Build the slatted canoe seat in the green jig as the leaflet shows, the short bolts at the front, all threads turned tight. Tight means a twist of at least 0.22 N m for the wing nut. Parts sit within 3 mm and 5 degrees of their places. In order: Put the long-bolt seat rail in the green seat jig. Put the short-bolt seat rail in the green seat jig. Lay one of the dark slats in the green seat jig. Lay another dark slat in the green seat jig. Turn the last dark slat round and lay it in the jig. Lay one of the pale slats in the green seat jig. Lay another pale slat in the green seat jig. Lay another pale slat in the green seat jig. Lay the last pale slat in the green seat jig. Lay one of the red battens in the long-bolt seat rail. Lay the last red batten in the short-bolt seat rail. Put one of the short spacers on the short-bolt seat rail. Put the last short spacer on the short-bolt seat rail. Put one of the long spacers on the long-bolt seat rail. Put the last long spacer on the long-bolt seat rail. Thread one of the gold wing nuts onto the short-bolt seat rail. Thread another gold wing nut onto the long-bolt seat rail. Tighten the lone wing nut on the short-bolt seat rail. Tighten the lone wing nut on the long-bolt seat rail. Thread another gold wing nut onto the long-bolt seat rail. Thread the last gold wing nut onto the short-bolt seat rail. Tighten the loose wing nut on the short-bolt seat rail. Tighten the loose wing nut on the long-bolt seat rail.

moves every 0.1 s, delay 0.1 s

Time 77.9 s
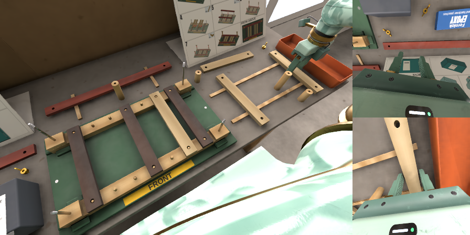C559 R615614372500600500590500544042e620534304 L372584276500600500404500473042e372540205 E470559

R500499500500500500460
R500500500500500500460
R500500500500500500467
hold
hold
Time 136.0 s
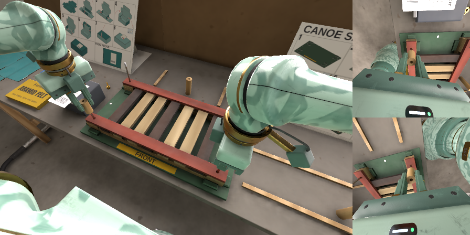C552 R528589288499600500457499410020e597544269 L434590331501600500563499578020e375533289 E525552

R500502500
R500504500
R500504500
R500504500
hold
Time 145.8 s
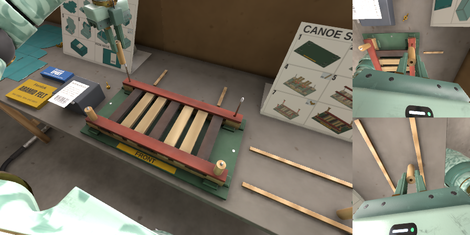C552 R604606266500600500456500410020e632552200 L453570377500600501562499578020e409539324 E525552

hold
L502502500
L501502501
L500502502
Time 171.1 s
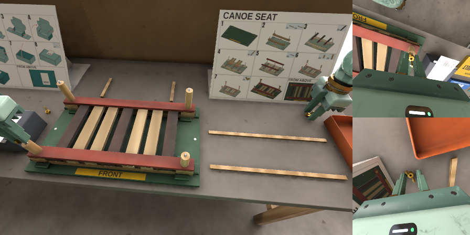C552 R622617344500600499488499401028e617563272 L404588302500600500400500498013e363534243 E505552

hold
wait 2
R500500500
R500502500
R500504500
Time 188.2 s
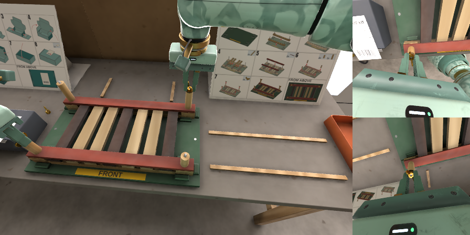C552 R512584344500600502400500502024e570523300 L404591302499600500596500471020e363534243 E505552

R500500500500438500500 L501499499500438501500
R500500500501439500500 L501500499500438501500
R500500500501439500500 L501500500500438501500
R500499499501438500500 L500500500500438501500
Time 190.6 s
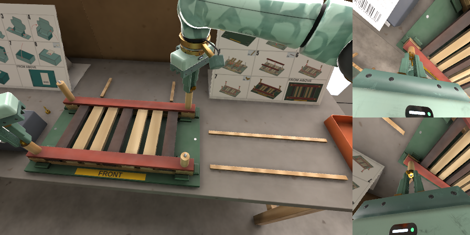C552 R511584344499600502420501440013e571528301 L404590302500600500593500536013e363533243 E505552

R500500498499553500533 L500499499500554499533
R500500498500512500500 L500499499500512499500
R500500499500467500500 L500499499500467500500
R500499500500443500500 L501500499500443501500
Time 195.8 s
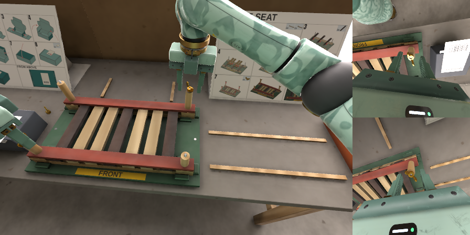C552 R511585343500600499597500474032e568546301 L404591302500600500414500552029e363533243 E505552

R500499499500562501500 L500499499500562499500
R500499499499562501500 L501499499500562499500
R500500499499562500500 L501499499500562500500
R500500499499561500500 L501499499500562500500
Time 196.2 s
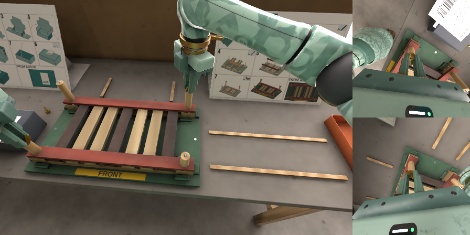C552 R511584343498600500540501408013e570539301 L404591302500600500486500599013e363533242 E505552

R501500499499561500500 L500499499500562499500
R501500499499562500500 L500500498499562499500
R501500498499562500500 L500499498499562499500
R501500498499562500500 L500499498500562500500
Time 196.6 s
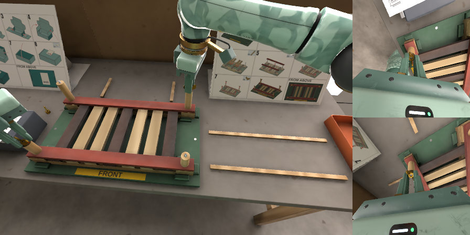C552 R511584344499600502454501411013e571532301 L404591302500600500569500572013e363533243 E505552

R501500498499562500500 L500499498500561500500
R501500498498561500500 L500500498499561499500
R501500498499553500533 L499500499499554499533
R500500498499512500500 L499500499500513500500
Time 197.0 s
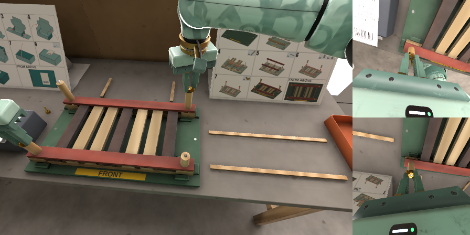C552 R512584344499600502402500481013e570524301 L404591302499600500600501492013e363533243 E505552

R500500498500467500500 L500499499500467501500
R500500500500443500500 L501499499500443500500
R500499500500438500500 L501499500500438500500
R500499500501438500500e500510501 L500500500500438501500e500504501
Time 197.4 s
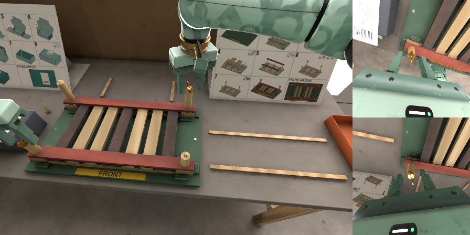C552 R511585344499600501409500458046e571526301 L404591302500600500599500515046e363533243 E505552

R500499500501438500500e500518501 L500500500500438501500
R500499499501438500500 L500499500500438501500
R500501499501439500500 L500500499500438500500
R500500500501439500500 L500499500500438501500
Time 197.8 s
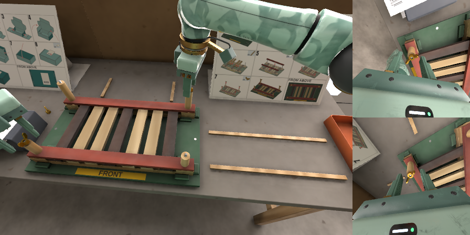C552 R511585344498600500476500403046e571534302 L404591302500600500550500587046e363534243 E505552

R500500499501439499500 L500499500500439501500
R500499499501438500500 L500500500500439501500
R500499499501438500500 L500500500500438501500
R501500500501439500500 L500500499500438500500
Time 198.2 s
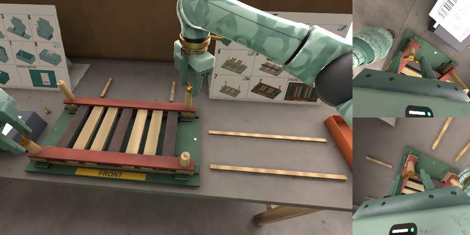C552 R511585343499600499561500421046e570541302 L404591302500600500463500593046e363534243 E505552

R501500500501447500460 L500499499501446500460
R500500499500488500460 L500499499500488500460
R499499499500533500468 L501499500500533500464
R500500500500557500500e504487501 L501500500500557500500
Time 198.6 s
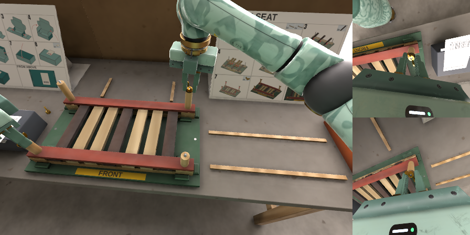C552 R511585343499600499596501471013e568545301 L404591302500600500416500554013e363533242 E505552

R500500499499562500500 L501500499500562499500
R500500499499562500500 L501500499500563499500
R500500499499562500500 L501500499500563499500
R500500499499562500500 L501500499499562499500
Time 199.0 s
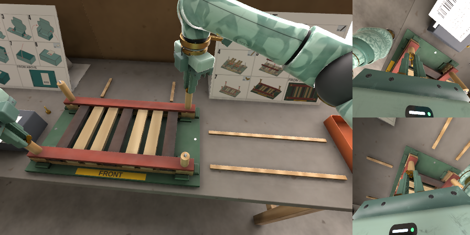C552 R511585344498600500541501409013e570540302 L404591302500600500486500599013e363533243 E505552

R501500499499562500500 L501500498499562499500
R501500499499562500500 L501500498500562499500
R501500499498561500500 L501500498500562499500
R501500498498562500500 L501500498500562500500
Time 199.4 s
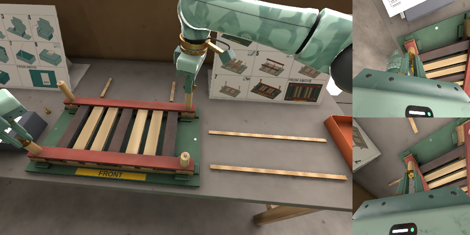C552 R511585344499600502454501411013e571532301 L404591302500600500569500573013e363533243 E505552

R501500498499562500500 L500500498499562500500
R501500498499562500500 L500500498499562499500e499503500
R501501498499553500533 L500500498499554499533
R500500498499512499500 L500500498500512500500
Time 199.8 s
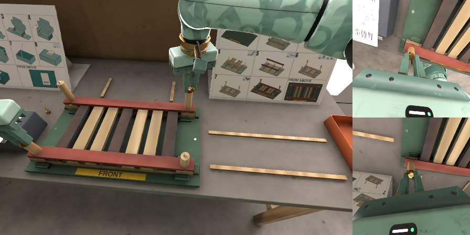C552 R511584344499600502402500481013e570524301 L404591302499600500600501491013e363534243 E505552

R500500498499467499500 L500500499500467500500
R500499499500443500500 L500500499500443500500
R500500500501438500500 L500500500500438501500
R500500500501438500500 L501499500500438501500
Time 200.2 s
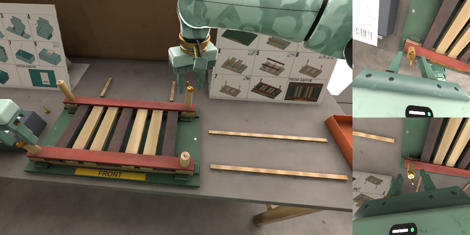C552 R512584343499600501409500459046e571526301 L404591301500600500599500515046e363533242 E505552

R500499500500438500500 L501499500500438501500
R500499500500438500500 L500500500500438500500
R500500499501438500500 L500500500500439500500
R500500499501439500500 L500499500500439501500
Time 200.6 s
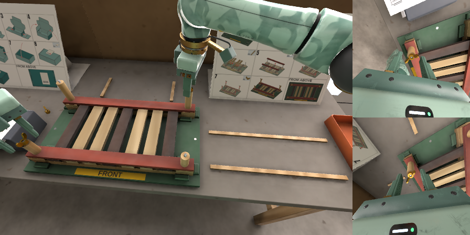C552 R511584343499600500476500403046e571534301 L404591302500600500550500587046e363533243 E505552

R500499499501439500500 L500499500500438501500
R500499500501438500500e498509499 L500500499500438501500e500503499
R500500499501438500500e494516499 L500500499500438501500
R500500499501439500500 L500499500501438501500
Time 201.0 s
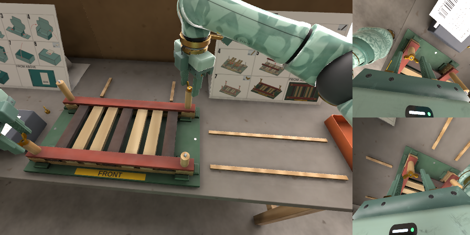C552 R511584343499600500561501421046e570540301 L404591302500600500463500593046e363533242 E505552

R501501499501443500500 L500500500500442500500
R501500500501463500500 L500499500500463500500
L500500499500486500500
R500499500500498500500
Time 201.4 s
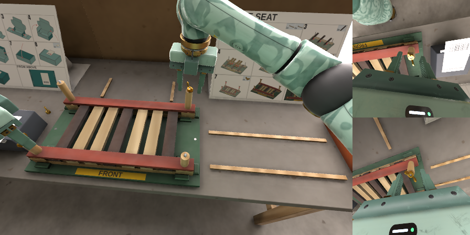C552 R512585343499600499599501484046e568547301 L404591302500600500409500542046e363534243 E505552

R500499499
hold
hold
L500499500
Re500500500 Le500505501
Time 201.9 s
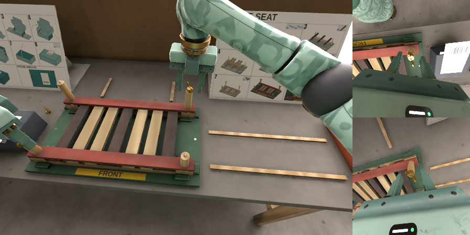C552 R511585343499600499599501486046e568547301 L404591302500600500409500540046e363533243 E505552

hold
hold
hold
Re500500500 Le500505500
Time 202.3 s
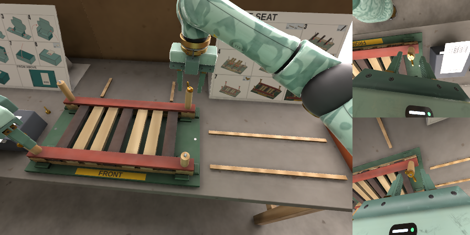C552 R511585343499600499599501486046e568547301 L404591302500600500409500540046e363535243 E505552

hold
L500498500
hold
Re499500500 L499499500500500501500e500505501
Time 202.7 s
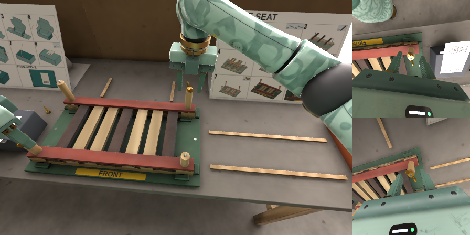C552 R511585343499600499599501486046e568547301 L404591302500600500409500540046e363536242 E505552

Le501506501
R500500500500504500460 L500499500500504500460
R500500500500523500460 L500499499500523500460
R500499499500544500460 L500499499500544500460
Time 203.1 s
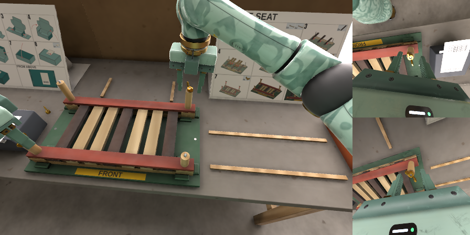C552 R511585343499600499598501481032e568547301 L404591302500600500411500546029e363537243 E505552

R499499499500555500482 L500499500500555500485
R500499499499558500500 L500499500499558500500
R500499499499558500500 L500499499499558500500
R500499499499558500500 L500500499499558499500
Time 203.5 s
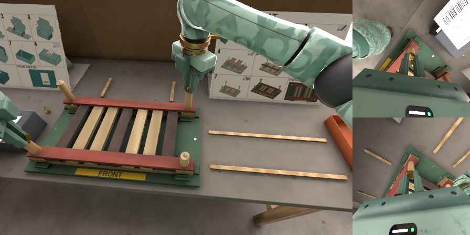C552 R511585343498600500555501417013e570541301 L404591302500600500469500595013e363537243 E505552

R500499499499558500500e501487500 L500500499499558499500
R500500499499557500500 L500500499499558499500e501502499
R500500499499557500500 L500499498499558499500
R500500499499556500500 L500499498499556499500
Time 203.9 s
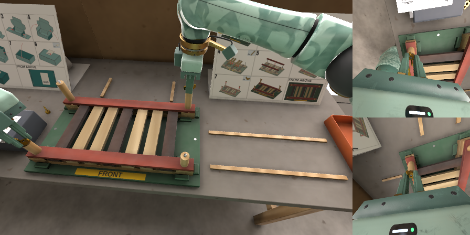C552 R511584344499600501476501403013e571535301 L404591302500600500551500586013e363537243 E505552

R500500498499549500500 L500499498499549500500
R500500498499541500500 L500499498500541500500
R500500498499537500500 L500500498499537500500
R500500498499536500500 L500500498499536500500
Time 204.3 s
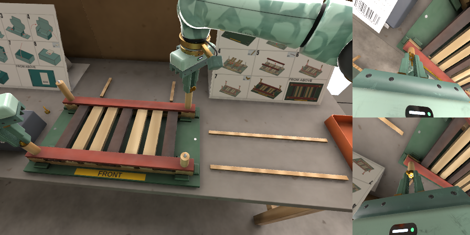C552 R511584344499600502420500440013e571529301 L404591302500600500593500536013e363537242 E505552

R500500498499536500500 L499500498499536500500
R500500498499536500500 L499500498499536500500
R500500498500536500500 L499500498499536500500
R500500498500534500500 L499500498499535500500e501501499
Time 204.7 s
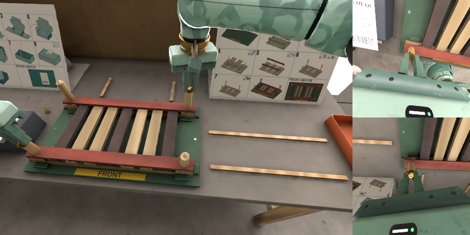C552 R511584344500600501401500488013e570524301 L404591302500600500599500485013e363537242 E505552

R500500498499527500500 L499500498500527500500
R500500498499519500500 L499500498500519500500
R500499499500498500500 L500499499500498500500
hold
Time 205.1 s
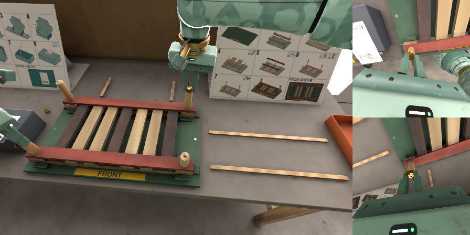C552 R512584344500600502402500520013e569521300 L404591301500600500589500455013e363537242 E505552

hold
hold
hold
R500500499500514500500
R500500498500528500500
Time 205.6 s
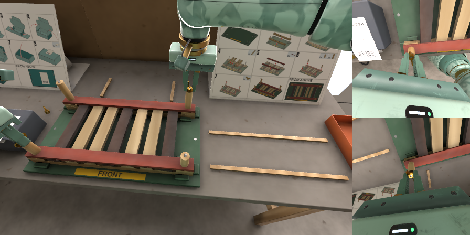C552 R512584344500600502401500513013e569522300 L404591301500600500592500461013e363537242 E505552

R500500498499536500500
R500499499500496500500
hold
hold
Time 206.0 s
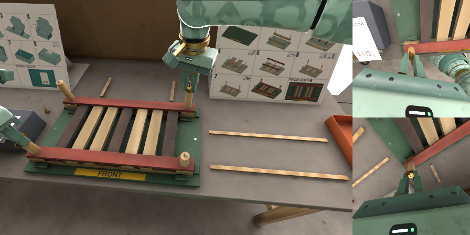C552 R512584343500600501407500536014e569520300 L404591301500600500592500461013e363537242 E505552

hold
hold
R500499500500499500515 L500499499500500500515
R500498500
L500498499
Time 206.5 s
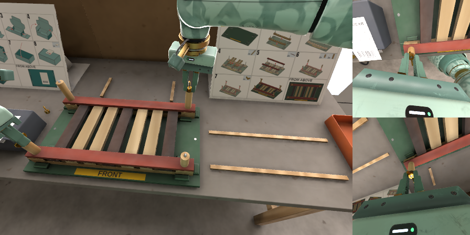C552 R512584344500600502404500527020e569520300 L404591301500600500592500461020e363537242 E505552

R501496499 L500496500
R501484499 L500486500
R503469498 L500475500500500500504
R514457491 L500470500
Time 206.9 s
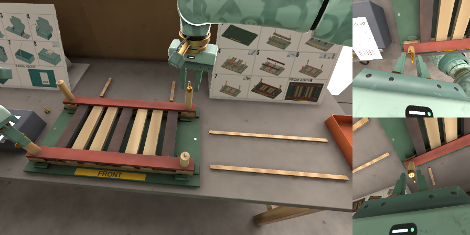C552 R512581343500600501404500527028e569519300 L404588301500600500592500461028e363536242 E505552

R528455482 L500473499
R542473472499500500500 L501483499
R550495467
R543510472
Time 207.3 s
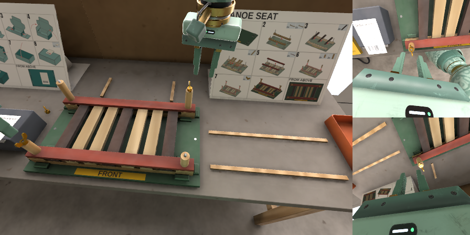C552 R522566337500600502404499527028e581509294 L404578301500600500592500461032e363535243 E505552

R528514481
R513510490498500499500
hold
hold
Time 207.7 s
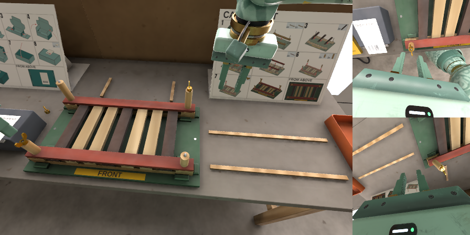C552 R535570329500600501404500526028e595510289 L404578301500600500592500461032e363535244 E505552

hold
hold
hold
B500502500
B501506500
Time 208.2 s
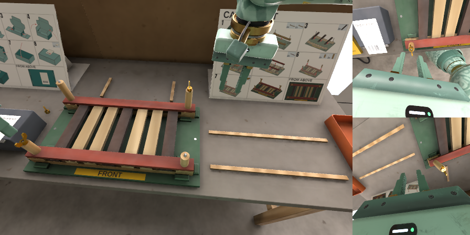C552 R535570329500600500404500526028e595510289 L404578301500600500592500461032e363535244 E505552

B502513500
R499500500 L499500500 B504521500
B505528500
B506535500
